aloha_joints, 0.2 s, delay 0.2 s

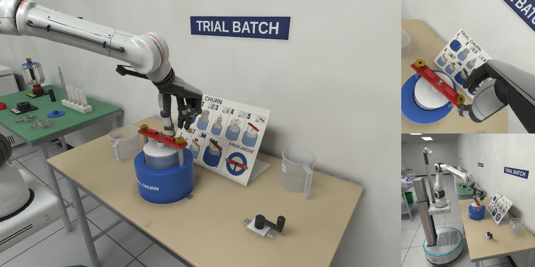R joints 47 8 101 20 65 -92, 520 -313 275, -1 0 -100, 98 17 -1, 47, tips 22 32 177, 34 100 178, 9 100 178, -14 57 94, -30 55 85. Torso joints 458. Base. Camera -45 -884 641, 69 58 -44, 63 -77 -3
[0.819, 0.138, 1.765, 0.348, 1.130, -1.609, 0.34, 0.022, 0.032, 0.177, 0.034, 0.100, 0.178, 0.009, 0.100, 0.178, -0.014, 0.057, 0.094, -0.030, 0.055, 0.085, 0.458, 0.000, 0.000, 0.000]

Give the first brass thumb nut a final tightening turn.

[0.819, 0.158, 1.787, 0.378, 1.092, -1.627, 0.34, 0.021, 0.032, 0.177, 0.034, 0.101, 0.178, 0.009, 0.101, 0.178, -0.014, 0.058, 0.093, -0.030, 0.055, 0.085, 0.458, 0.000, 0.000, 0.000]
